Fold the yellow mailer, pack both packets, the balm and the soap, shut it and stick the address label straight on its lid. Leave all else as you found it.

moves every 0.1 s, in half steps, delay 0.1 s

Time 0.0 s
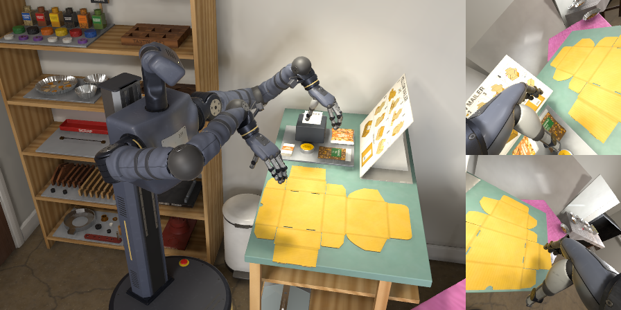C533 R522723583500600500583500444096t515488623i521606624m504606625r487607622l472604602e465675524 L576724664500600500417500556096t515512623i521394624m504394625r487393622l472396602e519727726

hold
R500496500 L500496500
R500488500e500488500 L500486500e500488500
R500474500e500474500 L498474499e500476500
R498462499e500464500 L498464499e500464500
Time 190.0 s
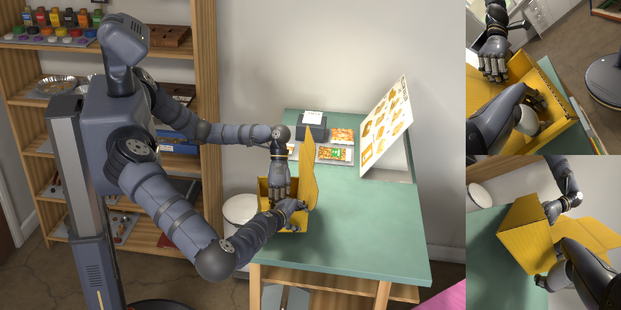C533 R544753555562574525502466594027t515526624i520566625m504569626r488575623l471566608e487693452 L528762598499600506507494600031t511480626i521434625m504434625r488433621l473431609e464726651

Rr499477492l501499500 Lt511514498
Ri500499499r500477491l502500501 Lt510512498
Rr500477491l502501501 Lt509510498
Ri501500500r500476491l503502501 Lt508509499
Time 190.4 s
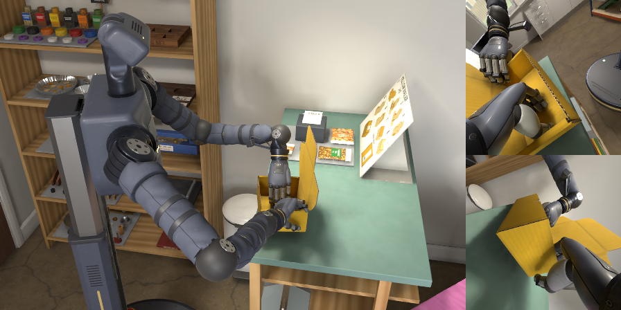C533 R544753556562574526502466594025t515526625i520564625m503567625r488572622l470564608e487693452 L528762598499600505507495600034t515483626i521434625m504434625r488433621l473431609e464726651

Ri501501500r500476490l503503501 Lt507507499
R517502476r501475490l504504501 L495508520496496497500t506507500
R516508474500508498500i500502501r501474489l505506501 L496510518499496494500t505505500
R514514474l505507501 L494514515501496492500t504505500
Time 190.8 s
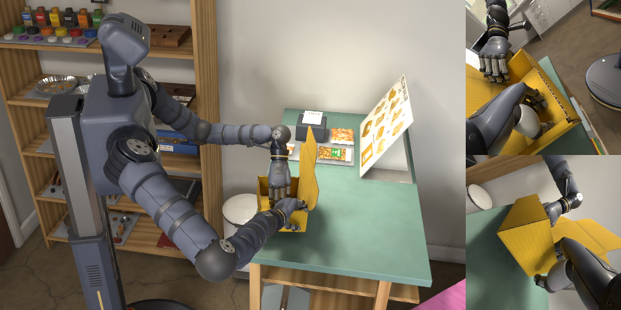C533 R544753556562574526502466594026t515526625i521565625m503567625r487572622l470564609e487693452 L528762598499600506507494600031t517480625i521434625m504434625r488433621l473431609e464726651

R512520473498508498500r501474488l505508501 L492518515503494490500t504505500
R510524473496508497500r501473488l505509501 L492520515506494489500t503505500
R510524475496508497500r501473488l506510500 L494520513504496488500
R506522483m501491496l507511501 L497518510501498492500t501505500
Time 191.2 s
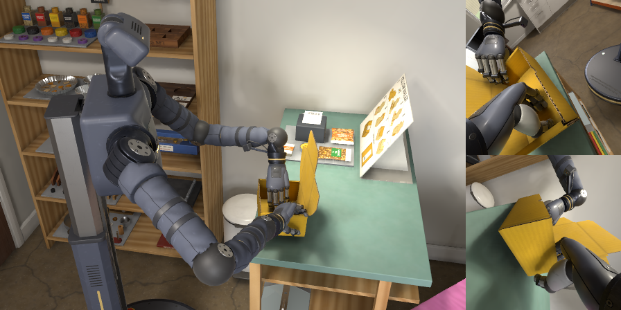C533 R544757554563574524502468595026t515526625i521568626m504566624r487569622l470563609e485696452 L528765598505599512506487599027t518476625i521434625m504434625r488433621l473431609e462727652

R503518492498502500500m501494497l508514501 L497520506t500504500
R505516495i500501500l509516501 L499522508t499502500
R505514497498502500500m500496498l508521501 L499524510496498499500t499500500
R505512497498502500500m500497499r503480490l507519502 L500524512t499499500
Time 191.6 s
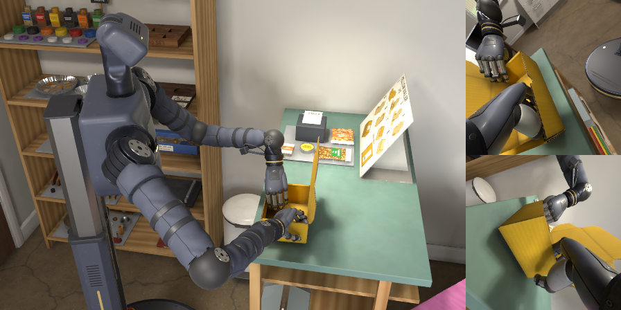C533 R544760552565573522503469595025t515526625i521567626m504563623r485565621l471559607e484698452 L527766598508599515505485599030t518479625i521434625m504434625r488433621l473431609e461728652

Rm500498499r503481490l506524501 Lt499498500
Rr503482491l503520500 Lt500498500
Rm500505502r503486493l499503500
Rm500506503r502488494l499495500 Lt501501500
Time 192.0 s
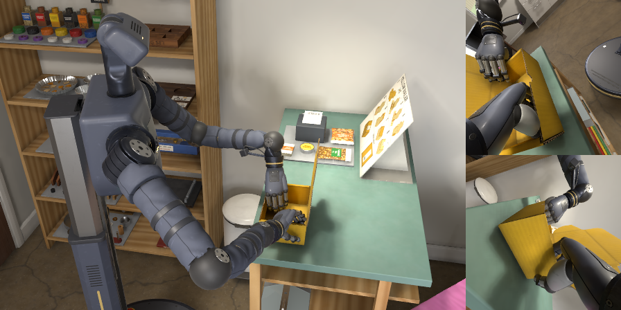C533 R544762552564573522503470595024t515526625i521568626m504561622r487559617l473579609e484699453 L528768598508598515504485599025t515474624i521434625m504434625r488433621l473431609e461728652

Rr502490495l500492500
Rm500503501r501492496l499491500
R509500493r501493497l499491500 L503508508
R505500495r500495498l498490500 L508508503
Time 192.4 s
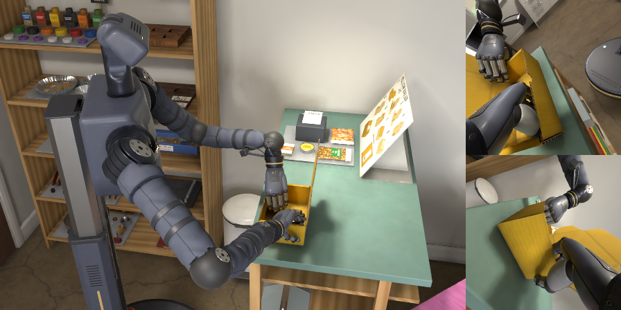C533 R544762552564573522502470595027t515526624i521568626m504567625r489558617l475576609e484699453 L528768598508599515504485599023t515472624i521434625m504434625r488433621l473431609e460728652

R501500496r499496499l497490500 L516506498
R496500497r499498500 L521502493
R498500500496506497500r499501501l496494499 L526490489491504505500
R500502502487510494500r500502502l497498499 L532472490482512510500
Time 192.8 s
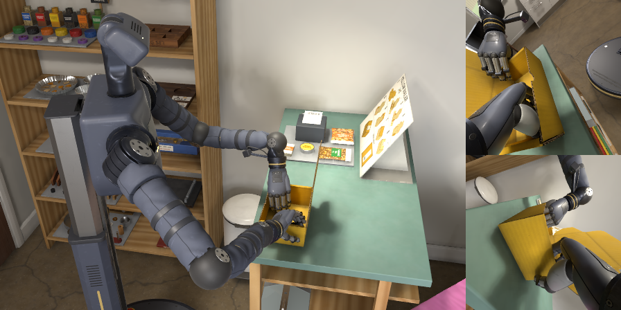C533 R543762552565573521504470595027t515526624i521568626m504568625r488557617l474567609e483699453 L530769597508599514504485599024t516474624i521434625m504434625r488433621l473431609e463727650

R499504506481512493500r500508504l497500500 L531452496480514511500t500499500
R499504506481514493500r500510503l500505501 L524438503485512508500t499499500
R499504504481514493500r500508502l501505501 L517428508487510504500
R499504504479512493500 L511426510490508503500t499499500
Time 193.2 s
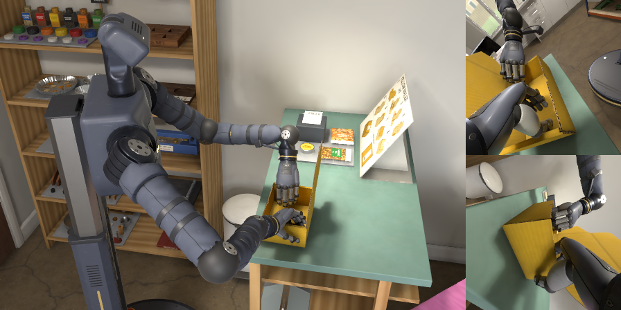C533 R544763552569572506511481598027t515526625i521568626m504568625r488564621l471566609e488697456 L536759596501600502513498599025t516474624i521434625m504434625r488433621l473431609e471722647

R499506504479512493500e528496532 L507446509492504501500
R499506504479512491500r500501500 L503476505
R502504502485510494500
R500502502
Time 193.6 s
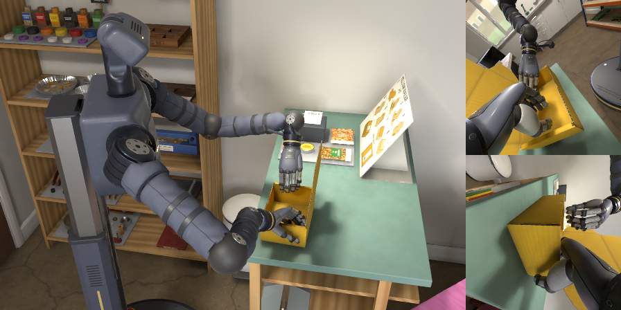C533 R544764552573567489519495598027t515526625i521568626m504568625r488568621l472570609e494696462 L538748597501600496517504598024t515473624i521434625m504434625r488433621l473431609e474718648

hold
L498500498
hold
hold
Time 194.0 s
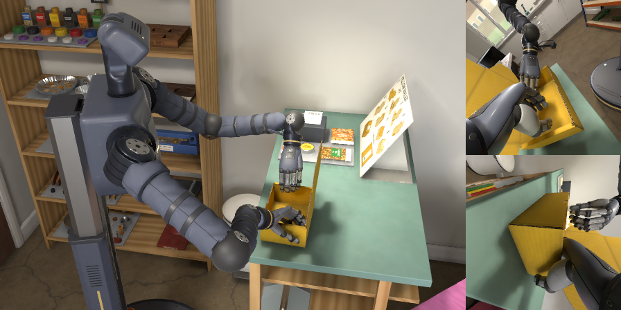C533 R544764552573566485522498598028t515526625i521568626m504568625r488568621l472570609e494697463 L538748597501600496517504598024t515473624i521434625m504434625r488433621l473431609e474718648

hold
R498498500 L498498500
R496496499 L496498499
hold
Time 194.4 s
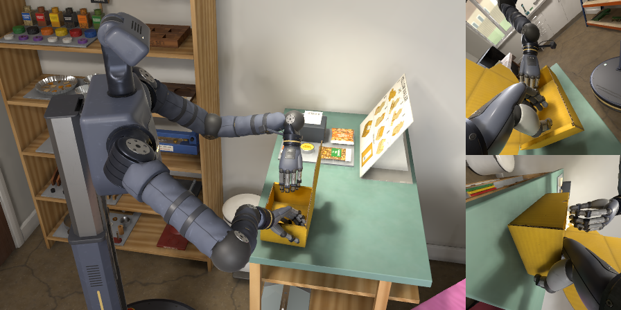C533 R544764552573566485521498598028t515526625i521568626m504568625r488568621l472570609e494697463 L538748597501600496517504598024t515473624i521434625m504434625r488433621l473431609e474718648

hold
hold
R498504500498506502500 L518496527502506500500
R496510499496510501500 L533494551506512501500
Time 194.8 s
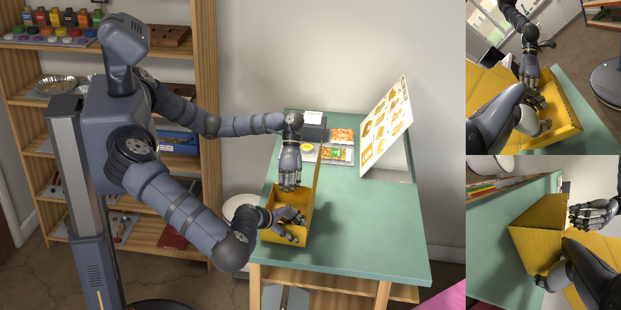C533 R543763552573566485522498598028t515526625i521568626m504568625r488568621l472570609e494697463 L538748598500600496518503598024t515473624i521434625m504434625r488433621l473431609e474718648

R496512501496508501500 L537498556506514501500
R500510500 L530506547504512501500
R500510500 L516514527
R498512500 L505522507
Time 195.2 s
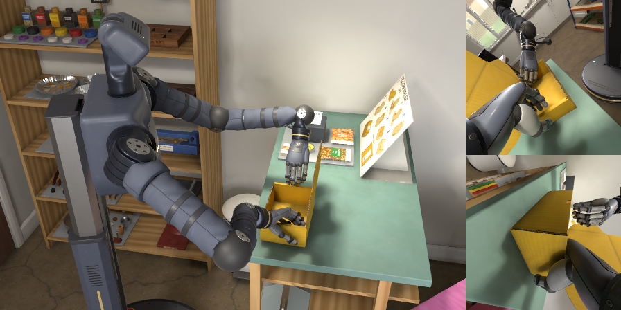C533 R543765552572567480527500596028t515525625i521568626m504568625r488568621l472570609e495698465 L545748609500600500526500596024t515473624i521434625m504434625r488433621l473431609e480711649

R498516500 L500524500
R500518498 L502522500
R500518498 L502522502
Lm500497503
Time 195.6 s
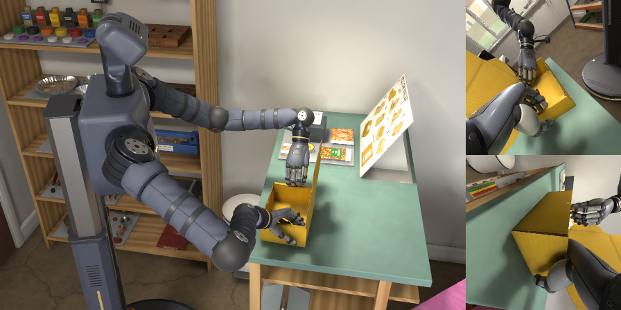C533 R542766552571568481527500596028t515525625i521568626m504568625r488568621l472570609e495699466 L545751608501600499527501596022t515473624i521434625m504436623r488433621l473431609e480711648

L503518506m500496504
Lm500495504
L501512506m499494505
R503508496 L497480506504500503500m499493505
R503500496 L487450504
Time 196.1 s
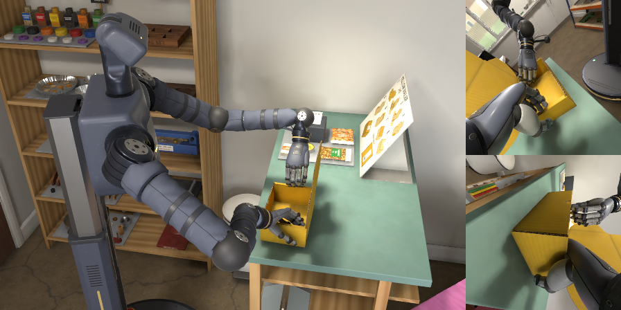C533 R542766552570569481527500596028t515525625i521568626m504568625r488568621l472570609e495699466 L545751608501600499527501596023t515473624i521434625m504436623r488433621l473431609e480711648

R502494498 L454450500m500498501
R502490500 L416472494500496498500m500502498e442532554
L407488485494486497500m500503498e429536563
L423492475488474498500
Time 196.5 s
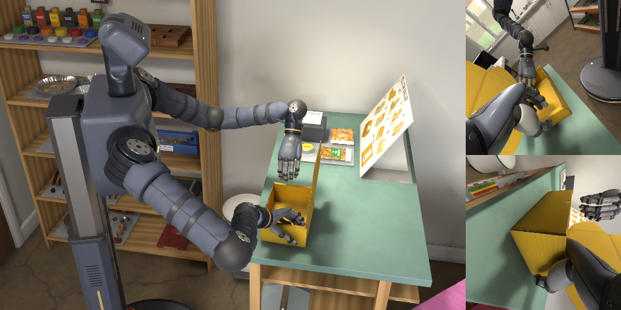C533 R543765552571568480527501596028t515525625i521568626m504568625r488568621l472570609e495698465 L538743609500600500527500596026t515473624i521434625m504430627r488433621l473431609e474714655

L444496470486466498500
L460496466484464498500
R500500498 L466496467484466498500
L466496469484466498500
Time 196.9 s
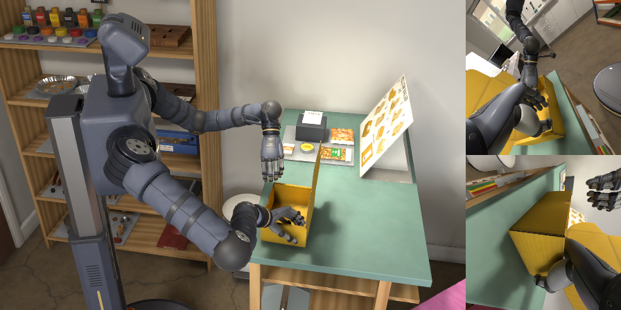C533 R543765552572567480526501596028t515525625i521568626m504568625r488568621l472570609e495698465 L523741603504600493507507600024t515473624i521434625m504433626r488433621l473431609e459723662

L466496469484466496500
L468496469484466496500
L468498467484466496500
L468498467484464496500
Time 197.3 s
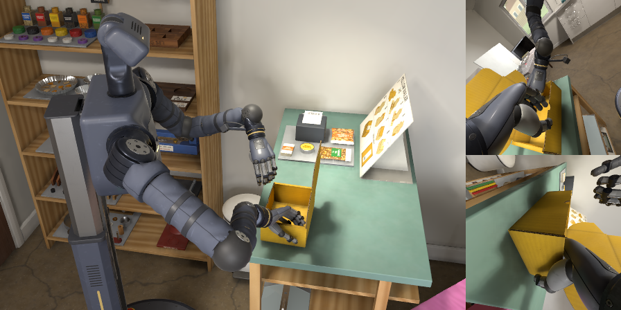C533 R543764552572567480526501596028t515525625i521568626m504568625r488568621l472570609e495698465 L515740595510598482479520596024t515473624i521434625m504433626r488433621l473431609e446729663

L466498467484464496500
L466498467484466496500
L466498467486466496500
L469496465486466496500e430534452
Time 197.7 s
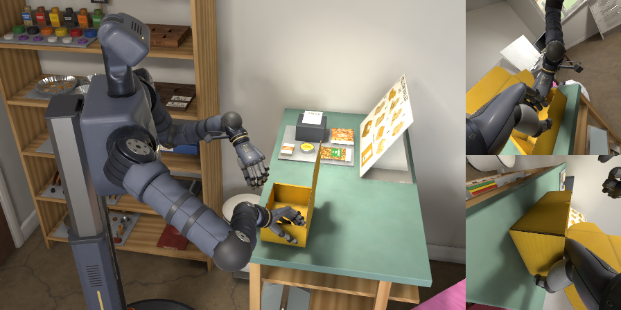C533 R543765552572567480527501596028t515525625i521568626m504568625r488568621l472570609e495698465 L509739587519595475455531584024t515473624i521434625m504433626r488433621l473431609e432736660

L469496465484466496500e424534441
L470496470486468496500
L480498481492480497500
hold
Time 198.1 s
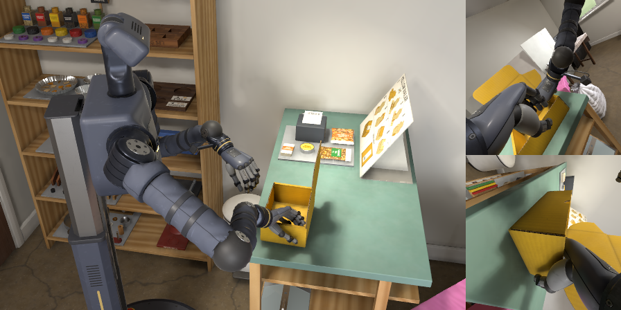C533 R543765552572567480527501596028t515525625i521568626m504568625r488568621l472570609e495698465 L502738580529591471437541566024t515473624i521434625m504433626r488433621l473431609e416743649

L500502500
hold
Rt500505500i500494500m500496500r500497500l500495500
R498500498t500506500m500495500r500496500
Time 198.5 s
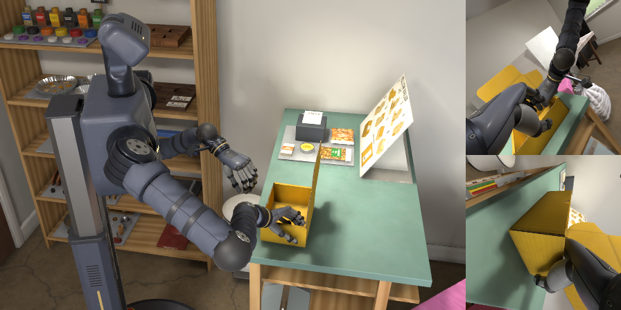C533 R543765552572567480527501596028t515525625i521568626m504568625r488568621l472570609e495698465 L502738579530591470435542563024t515473624i521434625m504433626r488433621l473431609e414743647

R499500496i500493500m500495500r500496500l500495500e502494498
R499500496t500505500i500493500m500495500r500496500l500494500
R499500496t500505500i500493500m500495500r500496500l500494500
R497500494t500505500i500493500m500495500r500496500l500494500
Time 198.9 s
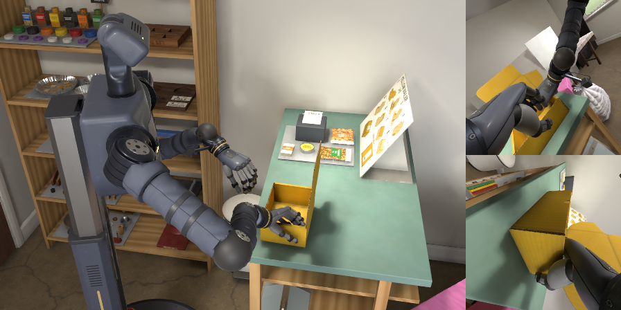C533 R543764552572567480526500596015t515532625i521560626m504562625r488564621l472564609e495698465 L501738579530591471435542564024t515473624i521434625m504433626r488433621l473431609e414743647

Rt500505500i500494500m500495500r500496500l500494500
R499500496t500500499i500498499m500495500r500496500l500494500
Rt500500499m500494499r500496500
Rt501510497i499491497m500498499r500492500l500494500
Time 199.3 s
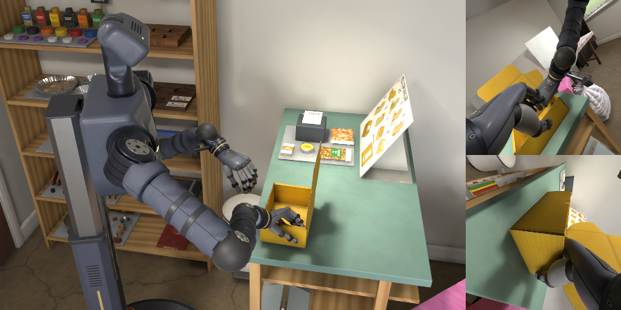C533 R542764551572567480526500596007t515534625i521556627m504557626r488559621l472556609e495697464 L501738579530591471435542564024t515473624i521434625m504433626r488433621l473431609e414743647

Rt503527491i499484495m500497498r500490500
Rt505540482i498477491m500493496l501498499
Rt506543477i497475488m500492495r501494497l502497499
R504502503i496474487m501492495r502492496
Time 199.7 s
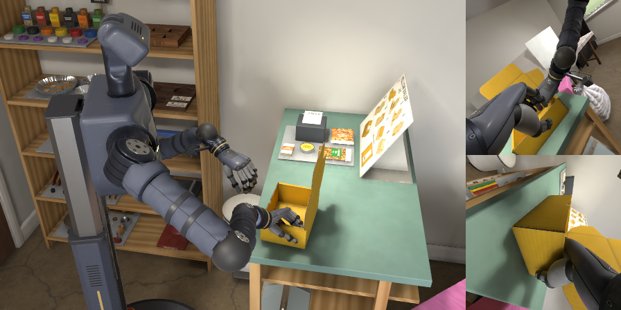C533 R542764551572567480526501596004t515535625i522553627m504554625r487552623l472552610e495697464 L501738579530591471435542564024t515473624i521434625m504433626r488433621l473431609e414743647

R522502513498496502500i497474487m501492496l501498499
R541502526496492501500t505541478r501493497l501497499
R550502531495490503500m500493497
R552502532495490503500
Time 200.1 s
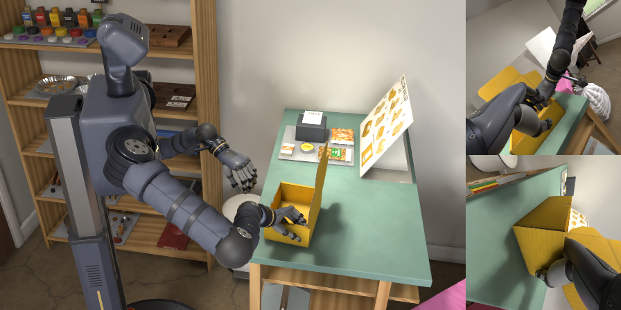C533 R546764553572567481524503597003t515535625i522553627m504553624r487552622l472551609e497696467 L501738579530591471436542564024t515473624i521434625m504433626r488433621l473431609e414743647

R550504529495490503500e529480538
R550504529495490503500e529478540
R550504529494492503500e528478544
R546504529494492503500e524480542
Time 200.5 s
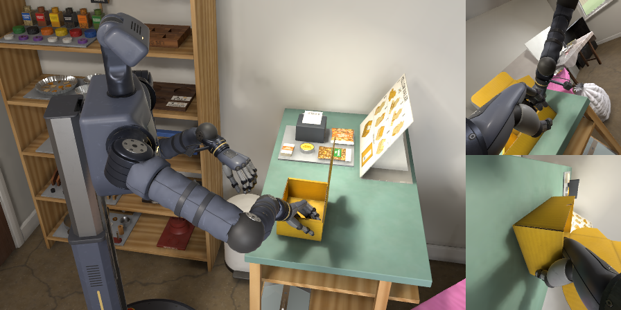C533 R557764560571568483516507598003t515535625i521553627m504553624r487551622l472550609e504692475 L501738579530591471435542564024t515473624i521434625m504433626r488433621l473431609e414743647

R530504518498494502500e514488526
R511504506e503498508
hold
hold
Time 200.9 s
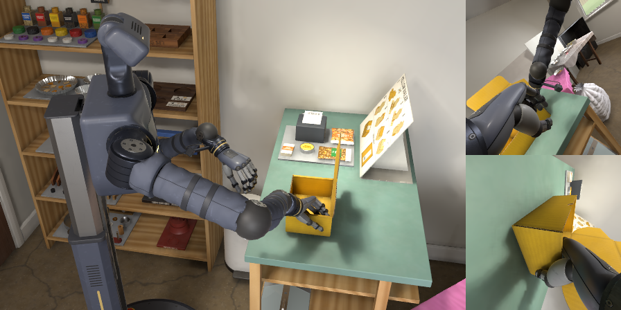C533 R564764564571568484512510599003t516535625i521554627m504553624r487551622l472550609e507689481 L501738580530591470435542564024t515473624i521434625m504433626r488433621l473431609e414743647

Rt502532486i498479491m500496498r501496498
Rt500512497i499493498m500499500r500499499
Rt500499500i500501500m500501500r500501500l500501500
Rt500498500i501502500m500502500r500502500l500502500
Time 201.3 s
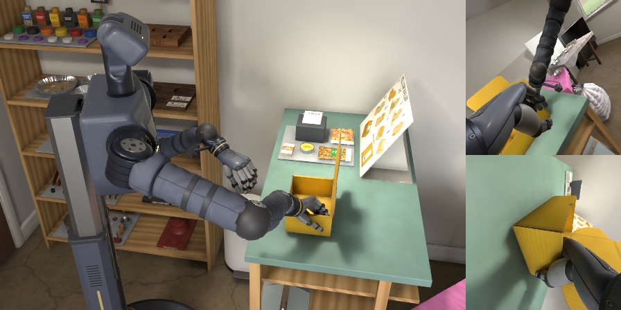C533 R564764564571568485512510599004t515535625i520554627m504553625r487551622l472550609e507689481 L501738579530591471435542564024t515473624i521434625m504433626r488433621l473431609e414743647

Rt500497499i501504500m500503499r500503500l500504500
Rt501497499i500506500m500505500r500505500l500505500
Rt501491499i500516499m500512500r500513500l499516500
Rt500490499i500521496m500512501r501511499l500518500
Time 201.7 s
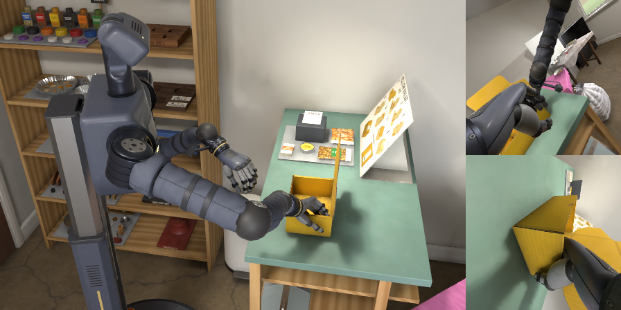C533 R564765564571569484512510599012t516530625i521555627m504558624r487555622l472554609e507689481 L501738579530591471435542564024t515473624i521434625m504433626r488433621l473431609e414743647

Rt499495500i500515498m500509501r501509500
Ri500505499m500504501r500507500l501507500
Rt500502500i500498501m500502500
hold
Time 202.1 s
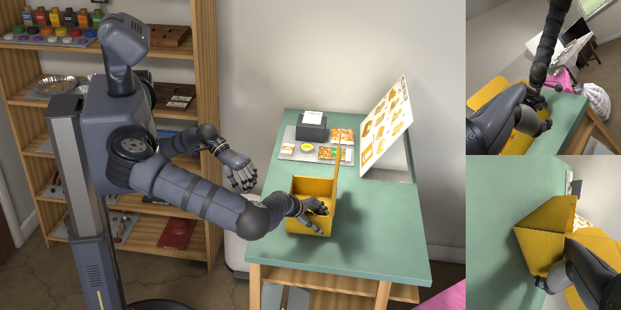C533 R564765564571569484512510599032t515523624i521572625m504568625r488568621l472571609e507689481 L501738579530591471435542564024t515473624i521434625m504433626r488433621l473431609e414743647

R498496500t500501500i500498500
R485476504
R473456508
R466446509
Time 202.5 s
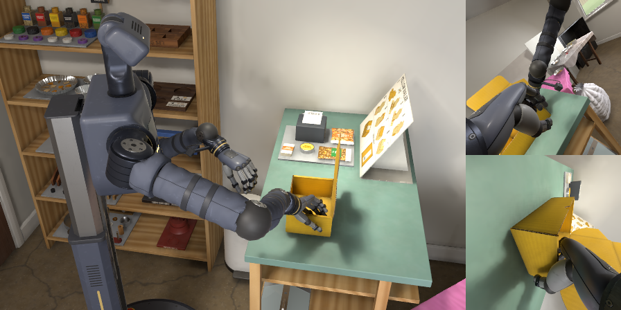C533 R562762564571569485512510599030t515524624i521570625m504569625r487570621l473571609e507688480 L502738579530591471435542564024t515473624i521434625m504433626r488433621l473431609e414743647

R465444507
R462444499504504503500
R459448488511508506500
R462462470519514509500e479492451
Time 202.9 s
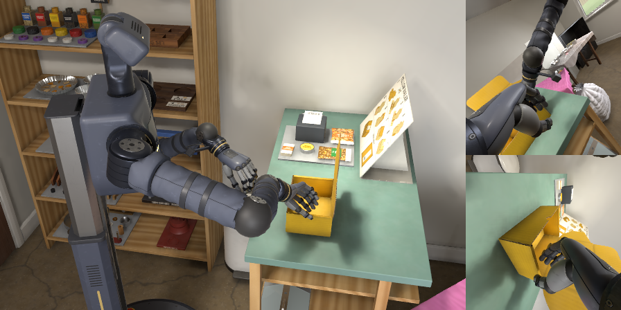C533 R554750565570570485514507599030t515524624i521569625m504569625r487570621l473571609e507682476 L501738580530591470435542564024t515473624i521434625m504433626r488433621l473431609e414743647

R464480457524520514500e470500441
R467486451526522514500e461512436
R467490449526522514500e455514435
R469490449526520514500
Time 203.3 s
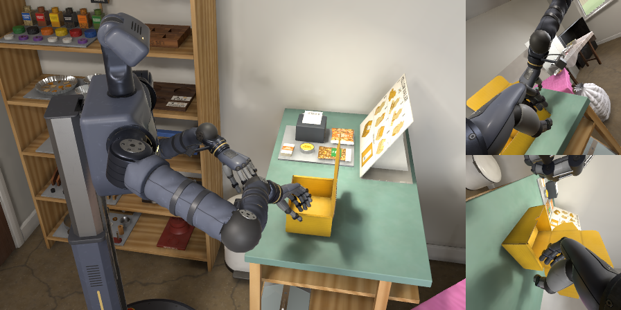C533 R545745556561578489528491596030t515524624i521569625m504569625r487570621l473571609e500682464 L501738579530591470435542564024t515473624i521434625m504433626r488433621l473431609e414743647

R469488449527520512500
R467490449527522512500
R467490449526522514500
R469490449526520514500
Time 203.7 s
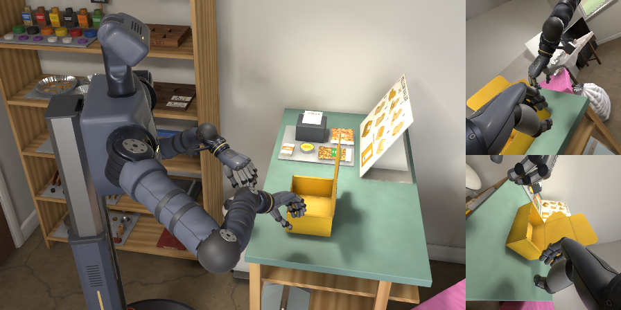C533 R538743545552585497544476586030t515524624i521569625m504569625r487570621l473571609e489685451 L501738579530591470435542564024t515473624i521434625m504433626r488433621l473431609e414743647

R469490449526520514500
R467490451526520514500
R467490449526522514500
R467490449528522514500
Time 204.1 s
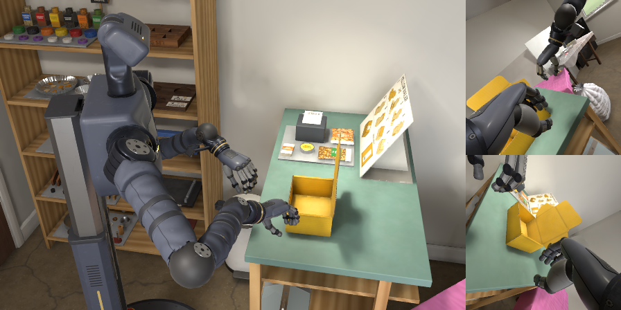C533 R531741536545589506558466575030t515524624i521569625m504569625r487570621l473571609e475684440 L501738579530591470435542564024t515473624i521434625m504433626r488433621l473431609e414743647

R467490449529520512500
R467490449527520512500
R470490451524520514500
R482494471515512508500
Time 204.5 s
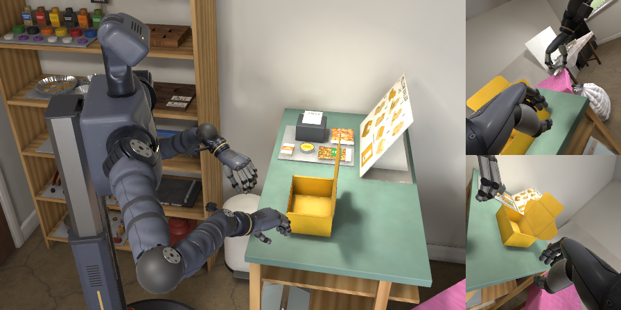C533 R523739524537591520573458554030t515524624i521569625m504569625r487570621l473571609e460678431 L501738579530591470435542564024t515473624i521434625m504433626r488433621l473431609e414743647

R493500491506504503500
hold
hold
R500500500
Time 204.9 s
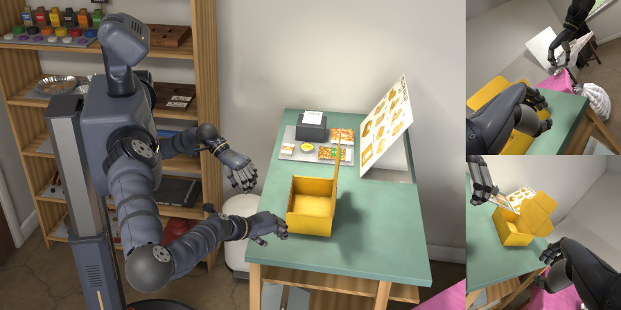C533 R521738521535591523576458549030t515524624i521569625m504569625r487570621l473571609e455675429 L502738579530591471435542564024t515473624i521434625m504433626r488433621l473431609e414743647

hold
hold
R500498498
hold
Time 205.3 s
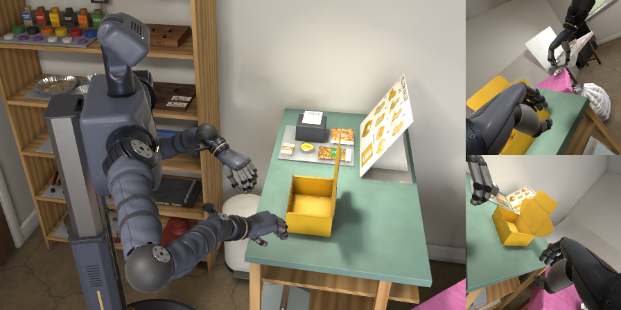C533 R521738521535591523576458549030t515524624i521569625m504569625r487570621l473571609e456675429 L501738579530591471435542564024t515473624i521434625m504433626r488433621l473431609e414743647

hold
hold
B500500502
B500500509
B500500519
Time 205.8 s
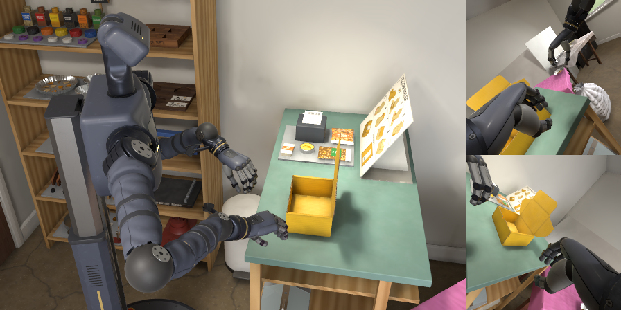C533 R521738521535591523576458550030t515524624i521569625m504569625r487570621l473571609e455675429 L501738580530591471435542563024t515473624i521434625m504433626r488433621l473431609e414743647

R500500502 L500500502 B500500530
B500500539
R499500504 B500500548
L500500502 B500500555
